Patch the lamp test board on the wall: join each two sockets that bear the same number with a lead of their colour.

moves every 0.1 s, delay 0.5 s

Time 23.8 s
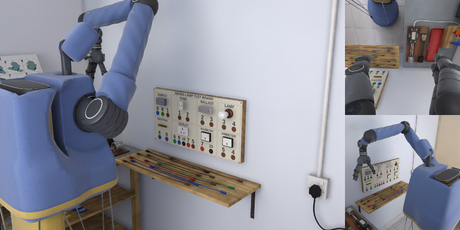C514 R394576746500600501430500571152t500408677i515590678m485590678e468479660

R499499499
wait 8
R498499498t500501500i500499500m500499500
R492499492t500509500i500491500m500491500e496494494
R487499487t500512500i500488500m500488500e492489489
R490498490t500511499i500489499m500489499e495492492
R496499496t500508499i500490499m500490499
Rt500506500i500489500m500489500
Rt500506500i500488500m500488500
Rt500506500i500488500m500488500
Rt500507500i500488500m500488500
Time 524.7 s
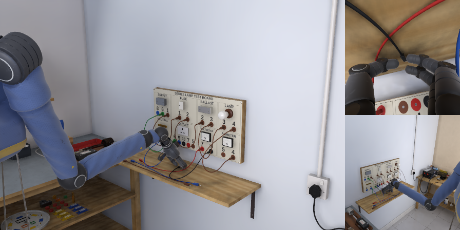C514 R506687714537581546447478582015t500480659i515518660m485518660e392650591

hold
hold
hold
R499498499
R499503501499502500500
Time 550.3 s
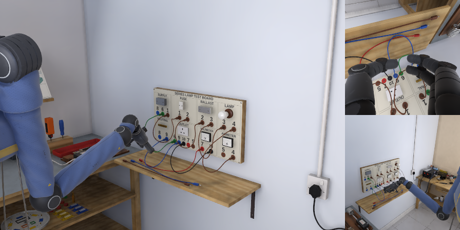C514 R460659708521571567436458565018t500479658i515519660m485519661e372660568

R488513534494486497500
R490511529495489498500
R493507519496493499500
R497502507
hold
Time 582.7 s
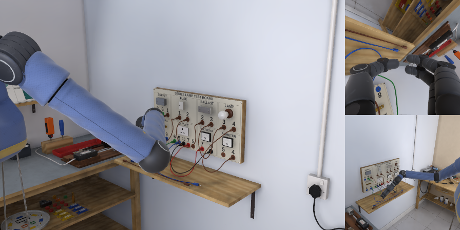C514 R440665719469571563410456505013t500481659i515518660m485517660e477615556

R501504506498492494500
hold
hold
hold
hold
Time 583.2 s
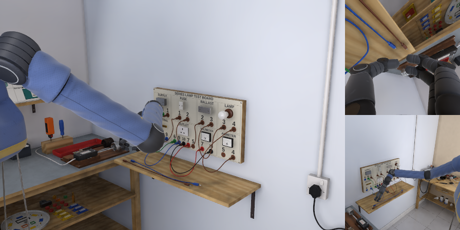C514 R436670735466580550406471482013t500481659i515518660m485517660e472606585

hold
R498499500
R498500500
hold
hold
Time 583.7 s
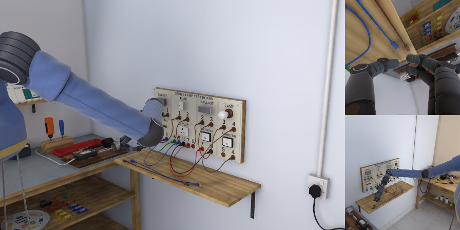C514 R437672737467583544406477474013t500481659i515518660m485517660e472604590

hold
R502511501500499500500
R506523503500498500500
R507528504500498500500
R507526504500498500500
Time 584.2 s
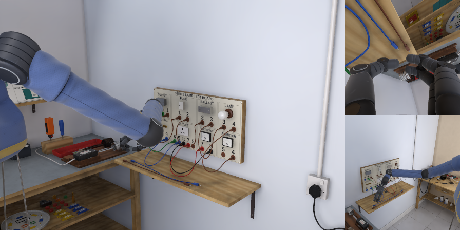C514 R436673738467583544406477474013t500481659i515518660m485517660e471604591

R504521502
R501514501
R499508500
R499505499
hold
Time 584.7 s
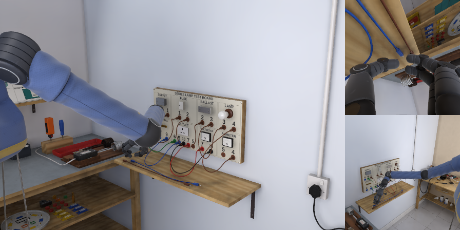C514 R439683740465583543407476471013t500481659i515518660m485517660e469605593

hold
Rt500504500i500496500m500496500
Rt500505500i500495500m500495500
Rm500495500
Rt500504500i500495500m500495500
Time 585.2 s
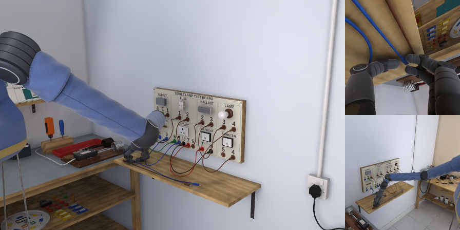C514 R440690740465583543407476471013t500482658i515518660m485517660e467606594

Rt500503500i500495500m500495500
Rt500501500i500499500m500495500
Rt500498500m500495500
Rm500495500
Rt500502499m500499499
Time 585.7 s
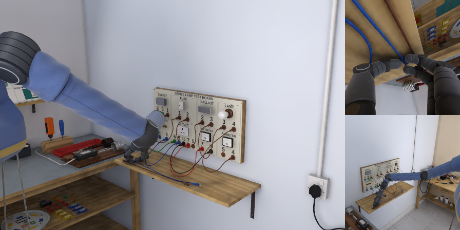C514 R440690740465584542407476471005t500486658i515515660m485512660e467606594

Rt500508496i500494498m500497497
Rt500512493i500490496m500493495
Rt500512492i500489495m500492495
Rt500512492i500488494
R498495498
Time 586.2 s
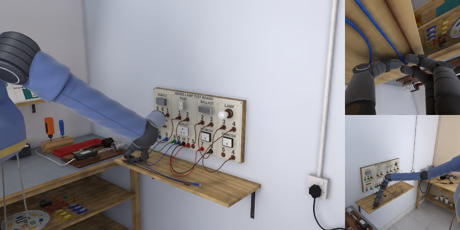C514 R440690740465584542407476471002t500486659i515515660m485505660e467606595

R498489498
R497480497t500511494i500488495m500497498
R495475495t500507496i500491497m500499500
R495482497t500505497i500492497m500501501
hold
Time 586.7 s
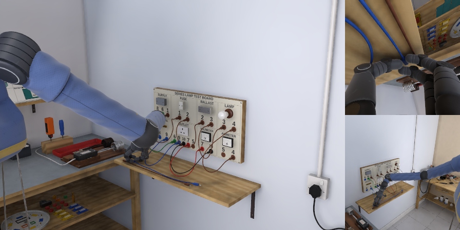C514 R440690740465584542407476471000t500489658i515516660m485501657e467606595

Ri500493497
Ri500492497
hold
Rm500498499
R499497498
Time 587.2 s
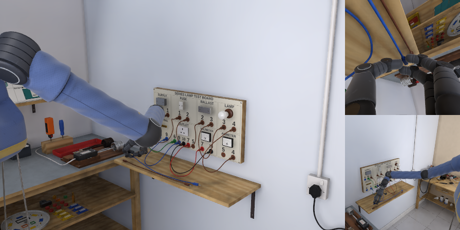C514 R439681739465584543407476471000t500489659i515516661m485502658e470605592

R500497498
hold
hold
hold
R497490503499506496500t500508495i500491496m500497499
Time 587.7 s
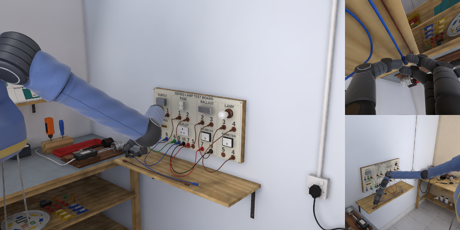C514 R439682739465583543407476471000t500489659i515515661m485502658e469605593

R496482507499513492500
R495479509499515490500t500509494i500490495m500496498
R496481509499514491500
R497483509499514491500
R498487509499515491500t500508495m500498498
R497490509500515491500t500510493i500489494m500496497
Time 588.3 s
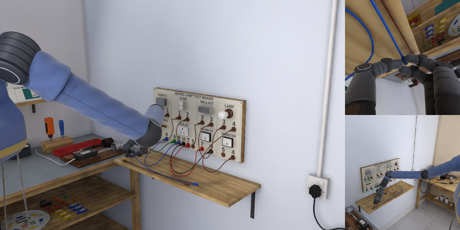C514 R439680739468584543406478474000t500489659i515515661m485502658e470605592

R498493508499515490500t500512492i500487493m500495496
R498495508499514490500t500513491i500486492m500494496e482503520
R497496509499514491500t500515490i500484491m500493495
R498498509499515491500t500516489i500483490m500492495
R499498509499515490500t500517488i500482489m500491494
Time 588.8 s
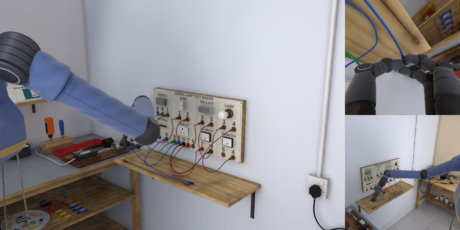C514 R439671745496588547400494502000t500489659i515515661m485501658e468604596

R499498509499515490500i500481489
R499498509499515490500m500491494
R500498509499515490500
R502498509499515490500
R504499510499515490500
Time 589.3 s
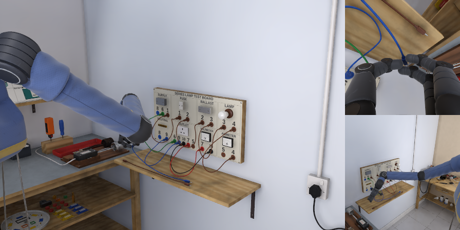C514 R439669750523587543405511530000t500490658i515516661m485500657e458605606

R505500510499514491500
R510502511499514491500
R516506512499515490500
R523511513499514491500
R528515512499513492500
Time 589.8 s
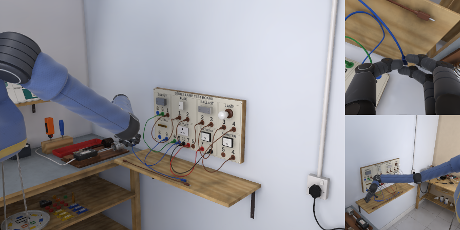C514 R441669755549582531420527554000t500490658i515516662m485500657e444605620

R528514510500511493500
R523510507500508494500
R513504503
R504499500501501499500
Rt500516490m500492495
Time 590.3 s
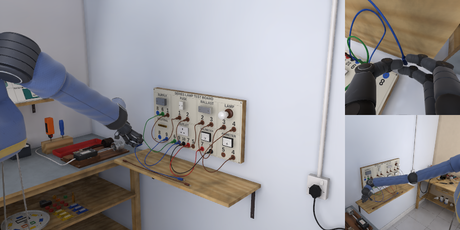C514 R449672762568572513444540573000t500490658i515516662m485500657e430597635

Rt500512492i500484491m500495497
Rt500509495i500487493m500497499
Rt500507496i500488494m500498499
R503490496
R511475490499499500500t500509495
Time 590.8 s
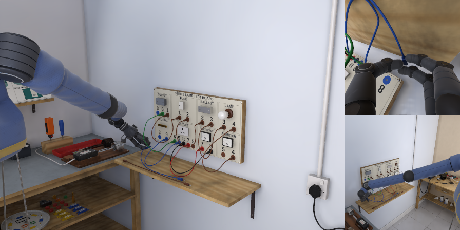C514 R460677765575566503458544579000t500490658i515516662m485500657e420588645

R518465485t500510494i500488494m500497498
R521463484498500500500t500511493i500486493m500495497
R516471489t500513491i500485491m500494495
R506485497t500515490i500483490m500492495
R500496501t500516489i500482489m500491494
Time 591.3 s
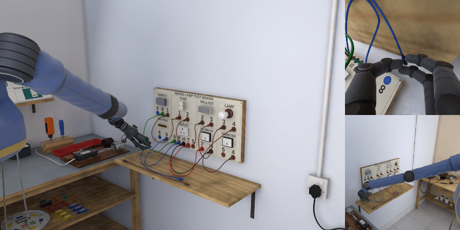C514 R461676765575566504458544579000t500490659i515515662m485500658e421588644

Rt500518487i500480488m500490493
Rt500515490i500482490m500493495
R500497498t500511493i500485492m500496497
Rt500508495i500488494m500498499
hold
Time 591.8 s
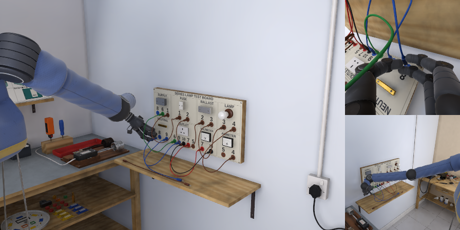C514 R470661759575566503456545578000t500490659i515516662m485500658e433589638

Ri500488493
R497498499
hold
hold
R498498498
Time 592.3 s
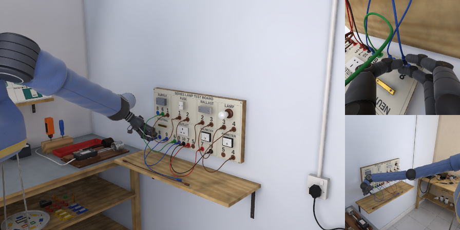C514 R470661760575566503457546578000t500490659i515516662m485500658e433589638

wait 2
R501499501
R504499504
R504498504
R502498503
R501498501
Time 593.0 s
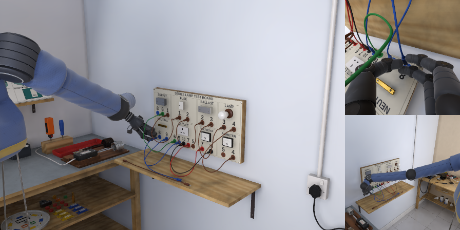C514 R470661760575566503457546578000t500490659i515515662m485500658e433589638

R501497501
hold
Rt500510494i500487494m500496498
Rt500512493i500486493m500495497
Rt500513491i500485492m500494496
